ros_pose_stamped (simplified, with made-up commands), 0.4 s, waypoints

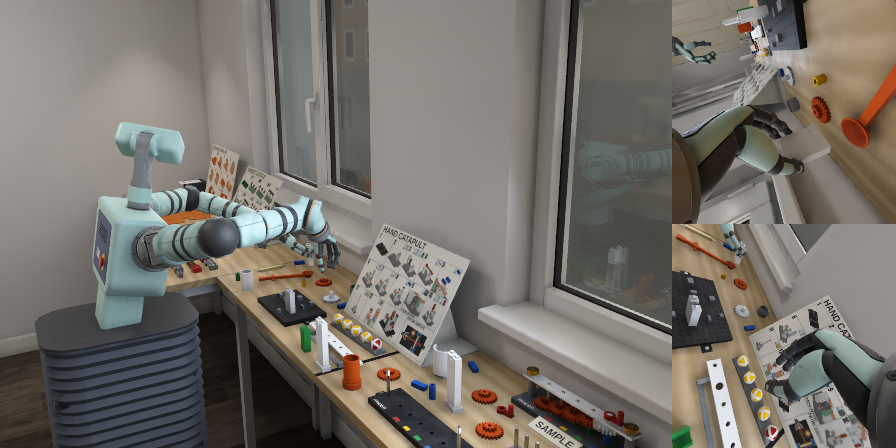R 501 -354 217, 0 0 -100, 87 50 0, 25, tips 13 20 105, 17 58 106, 3 58 105. L 656 118 102, 84 -10 -53, 11 99 0, 36, tips 11 -16 106, 21 -63 105, 3 -64 104. Base. Camera -236 -1875 816, 43 86 -27, 89 -46 -3
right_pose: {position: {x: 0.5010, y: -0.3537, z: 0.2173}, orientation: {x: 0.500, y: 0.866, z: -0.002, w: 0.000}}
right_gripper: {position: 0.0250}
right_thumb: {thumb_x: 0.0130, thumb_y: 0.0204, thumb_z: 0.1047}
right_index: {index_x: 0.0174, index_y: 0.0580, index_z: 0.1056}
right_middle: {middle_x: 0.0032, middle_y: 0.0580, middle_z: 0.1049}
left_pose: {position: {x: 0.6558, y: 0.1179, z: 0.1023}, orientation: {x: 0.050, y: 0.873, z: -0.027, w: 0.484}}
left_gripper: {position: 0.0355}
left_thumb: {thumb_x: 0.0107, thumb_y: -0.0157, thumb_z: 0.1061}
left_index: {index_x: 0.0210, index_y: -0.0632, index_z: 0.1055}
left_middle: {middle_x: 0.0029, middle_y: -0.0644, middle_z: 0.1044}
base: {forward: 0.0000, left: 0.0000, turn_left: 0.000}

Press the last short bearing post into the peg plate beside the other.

right_pose: {position: {x: 0.5011, y: -0.3537, z: 0.2174}, orientation: {x: 0.500, y: 0.866, z: -0.002, w: 0.001}}
right_thumb: {thumb_x: 0.0132, thumb_y: 0.0205, thumb_z: 0.1042}
right_index: {index_x: 0.0174, index_y: 0.0576, index_z: 0.1056}
right_middle: {middle_x: 0.0032, middle_y: 0.0575, middle_z: 0.1049}
left_pose: {position: {x: 0.6370, y: 0.0856, z: 0.1240}, orientation: {x: 0.045, y: 0.874, z: -0.023, w: 0.484}}
left_gripper: {position: 0.0210}
left_thumb: {thumb_x: 0.0119, thumb_y: -0.0283, thumb_z: 0.1043}
left_index: {index_x: 0.0204, index_y: -0.0579, index_z: 0.1048}
left_middle: {middle_x: 0.0029, middle_y: -0.0588, middle_z: 0.1030}
base: {forward: 0.0000, left: 0.0002, turn_left: 0.000}
